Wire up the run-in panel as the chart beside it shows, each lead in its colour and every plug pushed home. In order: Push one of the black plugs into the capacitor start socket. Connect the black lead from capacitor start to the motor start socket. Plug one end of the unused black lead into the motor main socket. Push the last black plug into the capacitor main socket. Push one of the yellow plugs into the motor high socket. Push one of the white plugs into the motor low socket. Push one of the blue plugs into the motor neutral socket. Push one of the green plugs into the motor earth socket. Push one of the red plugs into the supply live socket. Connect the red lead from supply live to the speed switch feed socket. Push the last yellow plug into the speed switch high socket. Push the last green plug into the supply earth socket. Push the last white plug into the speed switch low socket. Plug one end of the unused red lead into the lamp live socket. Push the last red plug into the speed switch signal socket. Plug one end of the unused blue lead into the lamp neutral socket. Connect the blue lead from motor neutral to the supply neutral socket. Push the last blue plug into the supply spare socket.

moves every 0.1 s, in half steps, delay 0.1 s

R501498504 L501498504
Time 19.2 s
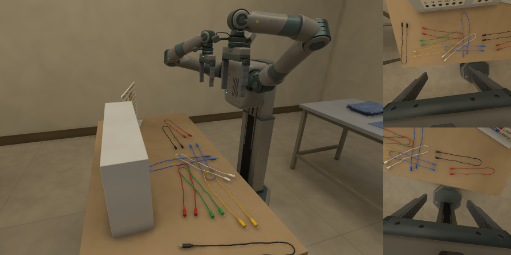C523 R522573591500600500463500593128e466540645 L542556476500600500462500593128e625500495

R501496504 L501494504
R501488504e499492499 L503486503e496490498
R503474503e499478499 L503474503e496476498
R503460503e499464499 L503460503e496462498
R503448503e501454499 L501448504e494452500
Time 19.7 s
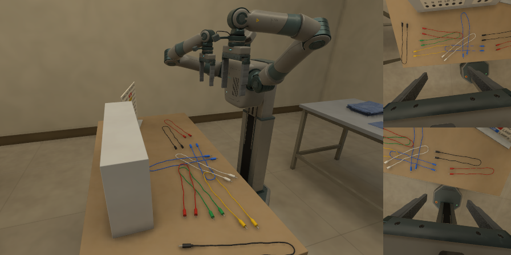C523 R522572591500600500462500593128e466538645 L542554476500600500462500593128e625499495

R501436504e501444499 L501436504e493446501
R500434503e501442499 L501432504e493442501
R500438503e501444499 L500436503e494442500
R501442501e499446499 L500440503e493444498
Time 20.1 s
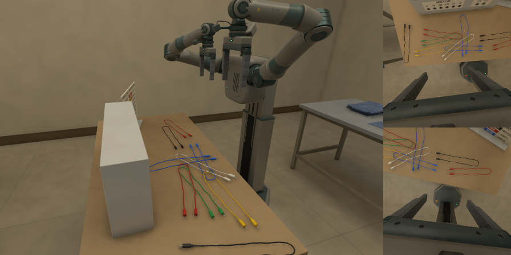C523 R522561591500600500462500593128e467527645 L542544476500600500462500593128e625488495

R503444503e499448499 L500442503e494444497
R503440503e500444500 L503438503e496442498
R501438504e500444500 L503438503e496442498
R501442504e500446500 L501442504e496444498
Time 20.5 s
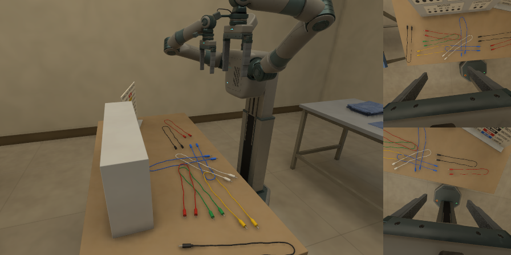C523 R522553591500600500462500593128e467520645 L542536476500600500462500593128e624481495

R501444504e499448499 L501442504e496444498
R501444504e499448499 L501442504e496444498
R501440501e500444497 L501440504e494442500
R503442503e501446499 L503440503e496444498
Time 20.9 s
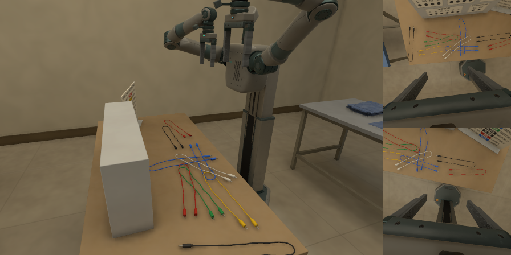C523 R522544591500600500462500593128e466511645 L542526476500600500462500593128e625472495

R503444503e499448499 L503444503e496446498
R501444504e500448500 L503442503e496446498
R501444504e500448500 L501442504e494446497
R501442504e500448500 L501442504e493444498
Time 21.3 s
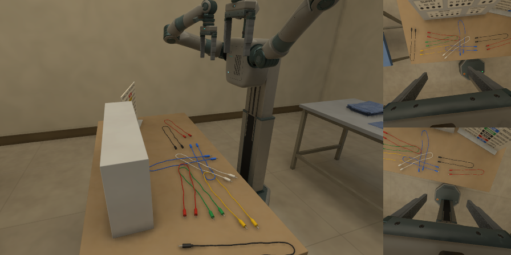C523 R522534591500600500462500593128e467501645 L542517476500600500462500593128e625463495

R501446504e499450499 L501446504e494446497
R501456504e496456498 L501456504e497450494
R503470503 L501468504e497464494
hold
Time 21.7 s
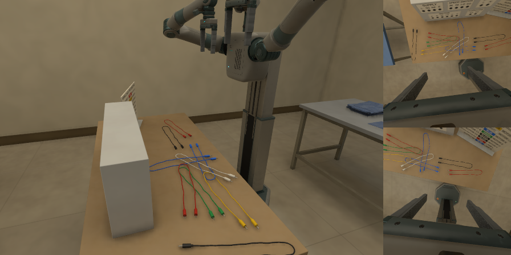C523 R522526591500600500462500593128e466493645 L542509476500600500462500593128e625454495

hold
hold
hold
R501496504 B500501500
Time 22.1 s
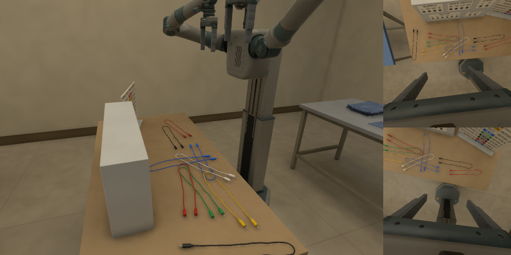C523 R522524591500600500462500593128e466491645 L542507476500600500462500593128e625451495

B501505500
B502511499
B503518498
B503525498
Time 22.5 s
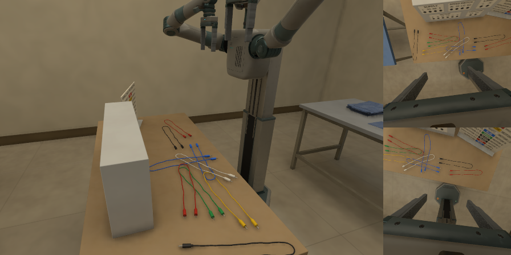C523 R523524588500600500463500593128e467491640 L542506473500600500463500593128e625451490

B504532498
B506538497
B507544497
B507548497
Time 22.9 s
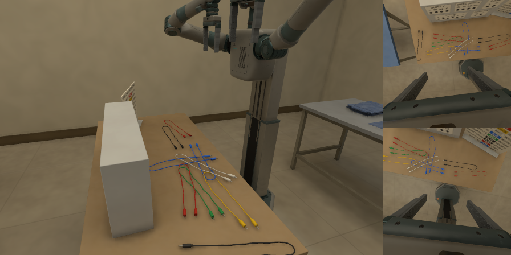C523 R527524572500600500463500593128e471491625 L545507456500600500463500593128e628451474

B507552496
B508555496
B509557496
B509559495
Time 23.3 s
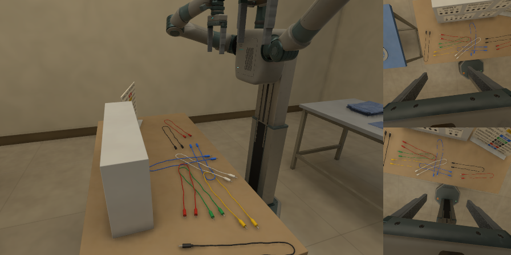C523 R531524552500600500464500593128e475491609 L548507437500600500464500593128e631451457

B509560495
B508560496
B508559496
B508558495
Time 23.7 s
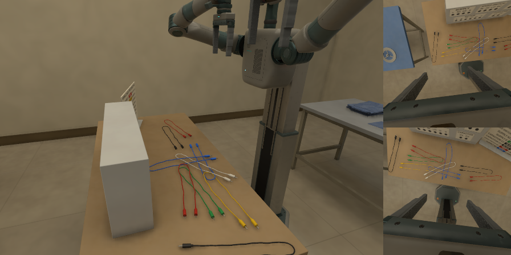C523 R537524524500600500466500594128e483491580 L552507408500600500466500594128e636451424

B508555496
B508552496
B507547496
B506542497
